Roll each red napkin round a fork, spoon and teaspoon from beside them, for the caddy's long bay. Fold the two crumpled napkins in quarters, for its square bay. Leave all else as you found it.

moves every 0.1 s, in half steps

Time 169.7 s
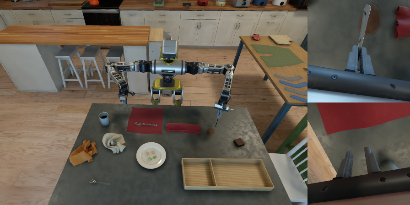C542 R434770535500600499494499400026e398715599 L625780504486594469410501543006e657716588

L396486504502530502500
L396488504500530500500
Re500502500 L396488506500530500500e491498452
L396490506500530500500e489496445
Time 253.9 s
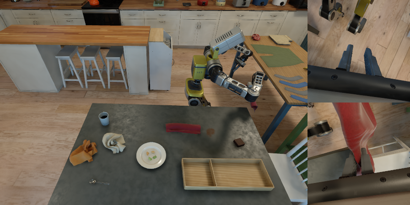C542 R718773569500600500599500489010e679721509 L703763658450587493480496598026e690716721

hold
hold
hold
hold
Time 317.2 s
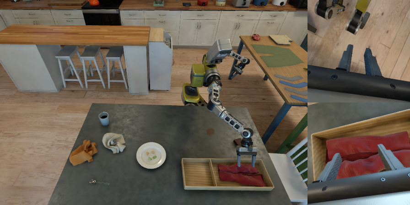C542 R644775396499578437400500501079e605728490 L703785658451587493480496598026e690738721

R500476502
R500480502
R500486502
hold
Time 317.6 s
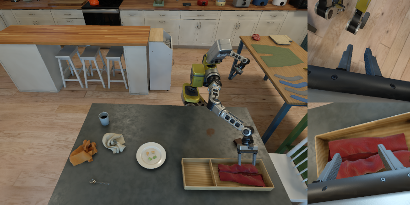C542 R644771396499577437400500502079e604727491 L703785658451587493480496598026e690738721

hold
hold
hold
R507496521500496502495
R515492545502490502500
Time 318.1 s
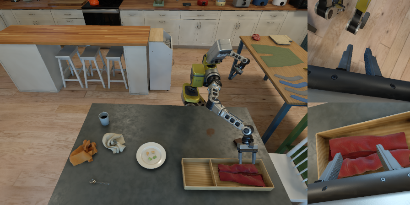C542 R645771399500577437400499499074e603726491 L703785658451587493480496598026e690738721

R523488569503484505495
R533490585507480507500e460482520
R539490592509476508495e464488518
R543490592509474508500e471492515
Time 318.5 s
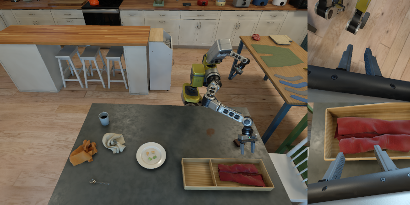C542 R652769415505580440401495485064e595722496 L703785658451587493480496598026e690738721

R545492593509472508495e480490513
R547494593509472508500
R549496593509472508495
R550496591509470508500
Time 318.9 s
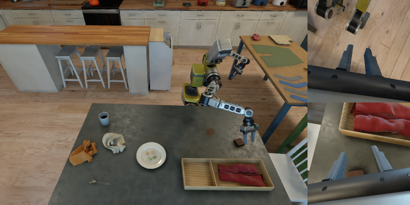C542 R664767438513584448408491462054e591720498 L703785658450587493480496598026e690738721

R550498591509470508495
R550498591509470508500e509506493
R550500591511470508496
R550500591511472508500
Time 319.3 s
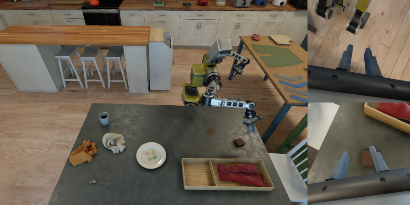C542 R674767458519588457420489442045e593720497 L703785658451587493480496598026e690738721

R547502593509472510500
R545502593509472510500
R546502591509472508500
R545504593509472508500
